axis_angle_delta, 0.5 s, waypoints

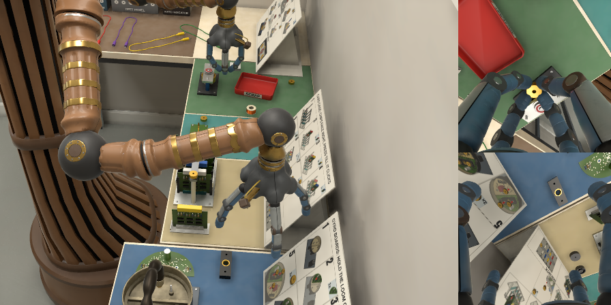R 445 -680 1013, 0 0 -100, 0 100 0, 195, tips 0 -110 179, 109 0 179, 0 109 179, -109 0 179. L 522 131 914, 2 -1 -100, -24 -97 0, 19, tips 0 18 179, 19 0 179, 0 -21 179, -20 0 178. Base. Camera 143 -1465 1973, 19 72 -67, 98 -21 5

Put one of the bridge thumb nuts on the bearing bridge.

right position: 0.0 0.0 0.0; rotation: 0.38 0.91 0.17 0.1
left position: -6.3 1.0 -1.6; rotation: 0.03 0.10 0.99 10.2; gripper: 0.4; thumb: 0.0 -0.6 -0.3; index: -1.0 -0.1 -0.5; middle: 0.0 0.9 -0.4; ring: 0.9 0.0 -0.4
base: 0.0 0.1 0.0
